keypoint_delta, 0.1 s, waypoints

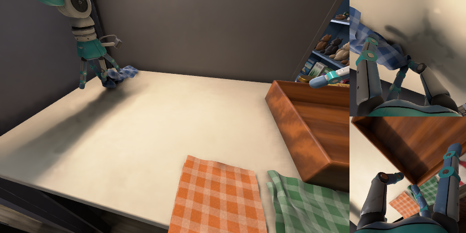R 310 108 172, 7 96 27, -25 28 -93, 26, tips 0 -20 123, 90 0 114, 0 20 123, -96 0 109. L -268 218 485, 2 100 4, 86 0 -52, 0, tips 0 6 125, 75 0 122, 0 -7 125, -80 0 120. Base. Head 14 40. Camera 280, 0 65 76, 100 0 0

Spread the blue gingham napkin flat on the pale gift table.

R500500499499501496501499505t500500500i503500497m500500500r501500501 L514473491496500493496500493t500481488i500500500m500525483r496500497 B501500500 E499495
